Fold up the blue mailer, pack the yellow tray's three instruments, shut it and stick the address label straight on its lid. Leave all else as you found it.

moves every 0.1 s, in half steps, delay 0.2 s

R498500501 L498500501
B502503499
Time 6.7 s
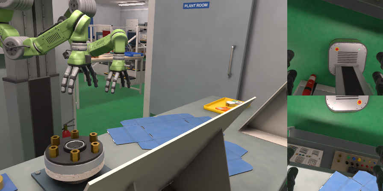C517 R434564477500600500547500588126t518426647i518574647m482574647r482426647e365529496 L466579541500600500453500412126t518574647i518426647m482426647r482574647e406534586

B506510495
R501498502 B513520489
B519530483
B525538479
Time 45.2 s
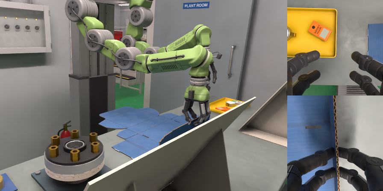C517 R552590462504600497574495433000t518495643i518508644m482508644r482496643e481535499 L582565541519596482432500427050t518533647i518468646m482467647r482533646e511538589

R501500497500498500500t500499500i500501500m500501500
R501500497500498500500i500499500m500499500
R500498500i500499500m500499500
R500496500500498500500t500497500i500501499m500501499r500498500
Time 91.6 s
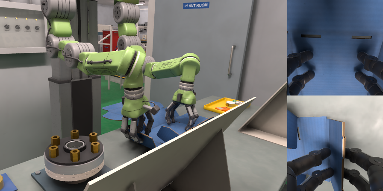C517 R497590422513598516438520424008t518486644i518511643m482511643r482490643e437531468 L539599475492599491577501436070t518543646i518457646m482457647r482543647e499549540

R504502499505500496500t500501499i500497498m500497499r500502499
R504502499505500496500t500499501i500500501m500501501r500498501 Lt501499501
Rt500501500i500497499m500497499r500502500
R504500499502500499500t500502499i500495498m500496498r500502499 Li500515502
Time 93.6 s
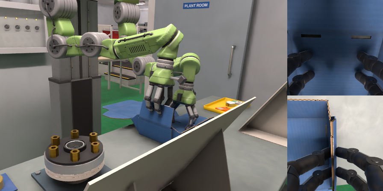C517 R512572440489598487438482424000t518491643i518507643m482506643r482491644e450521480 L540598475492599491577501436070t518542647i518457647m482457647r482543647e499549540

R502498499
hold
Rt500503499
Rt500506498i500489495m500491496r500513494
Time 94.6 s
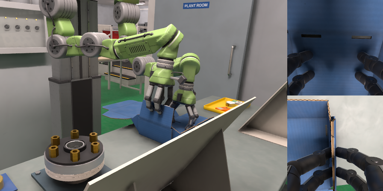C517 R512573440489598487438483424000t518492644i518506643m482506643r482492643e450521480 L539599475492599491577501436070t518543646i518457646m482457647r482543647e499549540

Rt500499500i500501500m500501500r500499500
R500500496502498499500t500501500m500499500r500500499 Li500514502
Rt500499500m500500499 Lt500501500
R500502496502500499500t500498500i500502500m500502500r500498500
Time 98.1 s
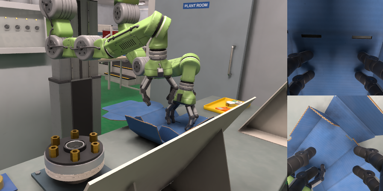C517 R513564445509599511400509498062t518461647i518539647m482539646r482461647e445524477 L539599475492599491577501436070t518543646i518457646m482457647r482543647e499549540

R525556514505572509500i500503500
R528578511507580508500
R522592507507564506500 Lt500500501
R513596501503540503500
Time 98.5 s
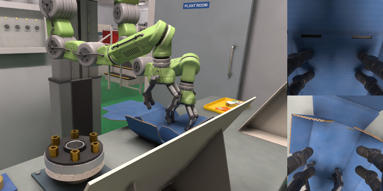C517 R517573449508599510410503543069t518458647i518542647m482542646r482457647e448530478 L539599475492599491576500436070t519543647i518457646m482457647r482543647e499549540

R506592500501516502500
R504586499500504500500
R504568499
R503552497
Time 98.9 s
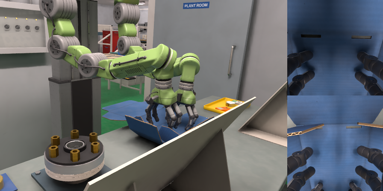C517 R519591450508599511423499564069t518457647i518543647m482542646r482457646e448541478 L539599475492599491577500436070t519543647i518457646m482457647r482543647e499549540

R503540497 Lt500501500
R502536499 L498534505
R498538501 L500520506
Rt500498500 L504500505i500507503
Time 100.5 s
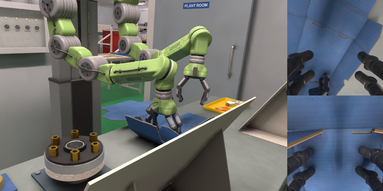C517 R520599450507599509423500564070t518459647i518545646m482542646r482457646e448544479 L551572475494599485598503481070t518543647i518457647m482457647r482543647e506539537

Rt501491501i500489502 L581498493500406504500
Rt501490501 L578498492498408505500
L568498494498418505500
Ri500488502 L554498495499434503500
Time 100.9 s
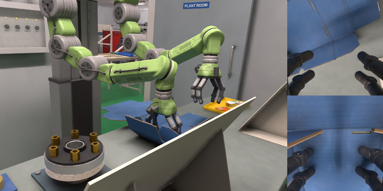C517 R520599450507599509423499564070t518459646i518545646m482542646r482457646e448544479 L567571475501599484589507546070t518543647i518457647m482457647r482543647e514537534

L533500496500462500500
Rt500490500 L513502495500486500500
Rt500489500i500487502
hold
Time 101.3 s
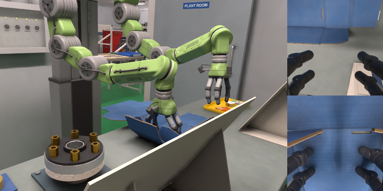C517 R520599450507599509423499564071t519458647i518545646m482542646r482457646e448544479 L576570475505599484564509576070t518543647i518457647m482457647r482543647e520535532

Ri500487502 L503504497
Rt500499501i500491501m500495500r500506500
Rt500506500i500486499m500488499r500513499 Lt500495501i500501501m500501501r500499501
Rt500512500i500479498m500482498r500519498 Lt500479504i500509505m500508505r500492505
Rt500514499i500477498 Lt500456503i500521508m500521508r500479508
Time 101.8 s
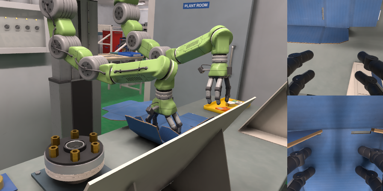C517 R520599450507599509423499564073t519455646i518545646m482542646r482458647e448544479 L576570474505599484564509576070t518543647i518457647m482457647r482543647e520535532

Lt500439493i500528507m500528507r500472507
Ri500478499 Lt500439480i500527504m500527504r500473504
Lt500462482
R489536506 Lt500475483i500517498
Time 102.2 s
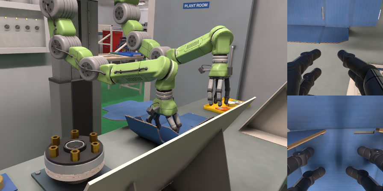C517 R521599449508599509423500564066t519460646i518541645m482525644r482476645e448544479 L577570474505599484564509576011t519500651i518473655m482472655r482527655e520535532

Lt499486490m500504499r500496499
Lt495492493i500530488m500508492r500492492
Lt489507499i500523474m500505475r500495475
Lt484517500i500519458m500501460r500499460
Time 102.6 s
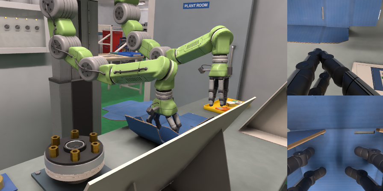C517 R521599449508599508423501564062t519460646i518538644m482524644r482477645e448545479 L577570474505599484564509576000t518480645i518470658m482490656r482510656e520535532

Lt488516500i500514459m500495461r500505461
Lt495510500i500505472m500496477r500504477
Lt497507500i500495492m500497492r500503492
Lt498504500i500495498m500497496r500503496
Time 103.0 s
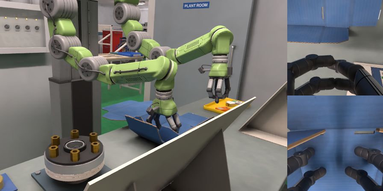C517 R521599449508599508423501564062t519461646i518538644m482524644r482477645e448545479 L577570474505599484564509576000t503495646i518492621m482493620r482507620e520535532

Lt499502501i500498497m500498497r500502497
Rt500506500i500490501m500505501r500495501 L503512497t500499500
Rt500504500i500494501m500509501r500491501 L508532493m500500499r500500499
Rt500502501i500497502m500511502r500489502 L510558492i500500499
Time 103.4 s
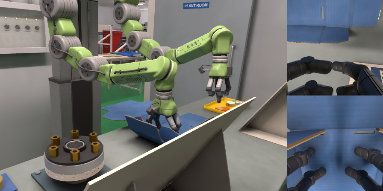C517 R521599449508599508423501564061t519461646i518538644m482524644r482477645e448545479 L577570474505599484564509576000t500501646i518488611m482489609r482511609e520535532

Rt500500501i500499502m500509501r500490501 L508580493t500500501
Rt500499501i500500503m500507501r500493501 L505588496i500501499
Ri500501502m500505500r500495500 L501584497500500500500
Rt500498501i500502503m500504500r500496500 L495562504
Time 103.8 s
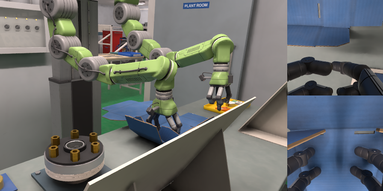C517 R521599449508599508423501564061t519461646i518538644m482534646r482466646e448545479 L578580473505599485564509576000t500500646i518488609m482489608r482511608e520537532

Rm500503500r500497500 L488534513
Rt500497501i500502503r500497500 L477508525
Rm500502500 L466492536
Ri500503502 L453490539
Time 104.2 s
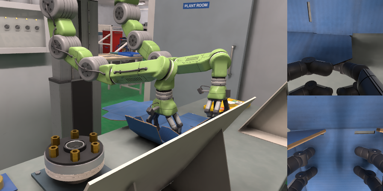C517 R521599449508599508423501564062t519461646i518539644m482539646r482461647e448545479 L577593474505599485564509576000t500500647i518489608m482489608r482511608e518541534

L444496534
L439502520
Rr500499500 L437504504
L439506486
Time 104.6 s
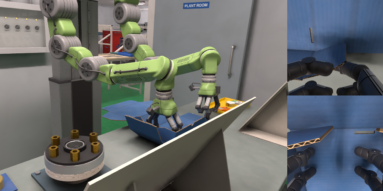C517 R521599449508599508423501564062t519461646i518538644m482541646r482459647e448545479 L568591482506599484564509576000t500500647i518489608m482489608r482511608e510549541

L443508468t500499500
Rm500501500 L451512454
L461516446t500498500
L476520441
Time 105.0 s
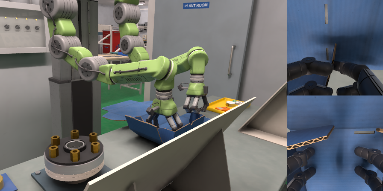C517 R521599449508599508423501564062t519461646i518538644m482541646r482458647e448545479 L556592480505599484564509576000t500501647i518489608m482489608r482511608e502553543

L491522441
Ri500504503 L500518453t500498499
L503512473t500500499
L504492488m500499503
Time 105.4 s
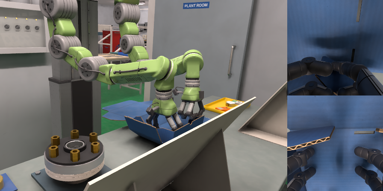C517 R521599449509599508423501564062t519460646i518538644m482542646r482458647e448545479 L550595469505599485564509576000t500500647i518489608m482489606r482511608e502551537

L505464496t500501500
L504434499
L502414499
L501412497m500500499
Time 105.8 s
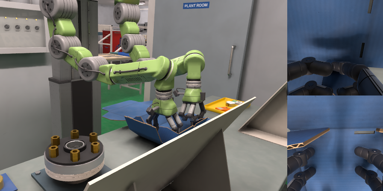C517 R521599449508599508423501564062t519461646i518538644m482542646r482458647e448545479 L551593465505599485564509576000t500500646i518489608m482489609r482511608e503549534

L501426497
L501452497
hold
L502496499
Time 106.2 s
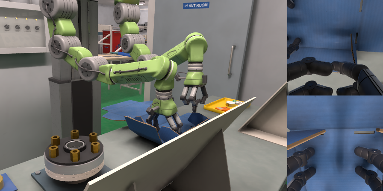C517 R521599449508599508423501564062t519461646i518538644m482542646r482458647e448545479 L551576465505599484564509576000t500500647i518489608m482489608r482511608e505544532

hold
hold
hold
L501502497
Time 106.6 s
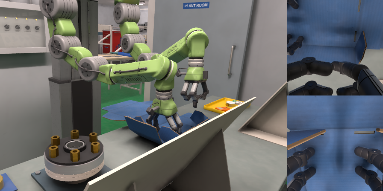C517 R521599449508599508423501564062t519461646i518538644m482542646r482458647e448545479 L551573466505599484564509576000t500500647i518489608m482489608r482511608e505543531

L505502496
L505504496
hold
hold
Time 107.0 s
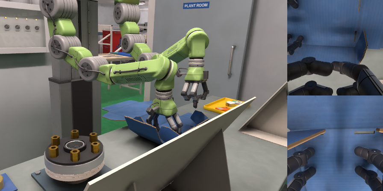C517 R521599449508599508423501564062t519461646i518538644m482542646r482458647e448545479 L551574465505599484564509576000t500500647i518489608m482489608r482511608e506543531

hold
L493502515504500499500
L482502537508500499500
L469504565515500499500
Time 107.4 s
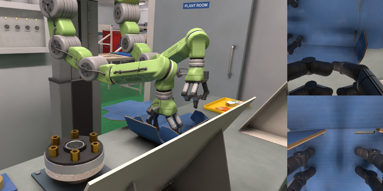C517 R521599449508599508423501564062t519461646i518538644m482542646r482458647e448545479 L551574465505599485564509576000t500500647i518489608m482489608r482511608e506543531

L461504585521500499500
L456506600523498500500
L454506605525498499500
L451506608527500498500
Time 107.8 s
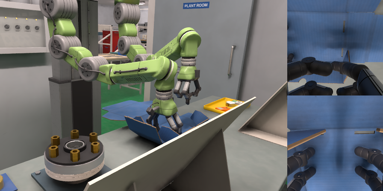C517 R521599449508599508423501564062t519461646i518539644m482542646r482458647e448545479 L544574480507600495564500577000t500500647i518489608m482489608r482511608e500545538

L452506605527500498500
L458508594525498499500
Re490514502 L467514576522498501500e458456554
L477526553515500501500
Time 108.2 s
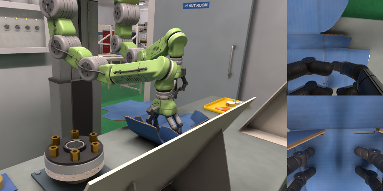C517 R521599449508599508423501564062t519461646i518538644m482542646r482458647e448545479 L534575503509599511563486576000t500500647i518489608m482489608r482511608e488539553

L485542533511500500500
L493566515
L499580503e496542506
Re490508502 L503576497e499538503
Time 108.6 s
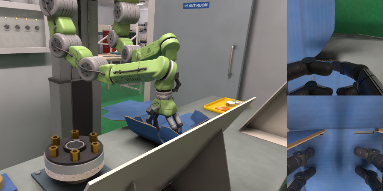C517 R521599449508599508423501564062t519460646i518538644m482542646r482458647e448545479 L530581514509598520563479575000t500500647i518489608m482489608r482511608e482536562

L507558495e500526500
L517528487498500501500e507512491
L527504481497500503500e518500480
L539486473497500503500
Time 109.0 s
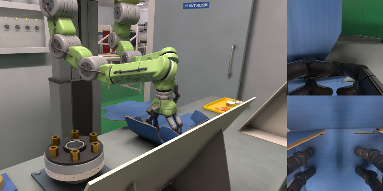C517 R521599449508599508423501564062t519460646i518538644m482542646r482458647e448544479 L530595513508597521563479575000t500500647i518489608m482489608r482511608e481544562

L545478466495500504500
L545480455493500505500
L541488449491500505500
L530496442488500509500
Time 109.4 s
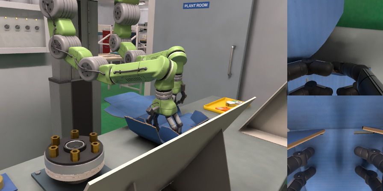C517 R521599449508599508423501564062t519460646i518538644m482542646r482458647e448545479 L538592508505598518563483575000t500500647i518489608m482489608r482511608e486542557

L516500439486500509500
L497502439488500509500i500498502
L479500444490500508500t500498499
L461500453491500505500
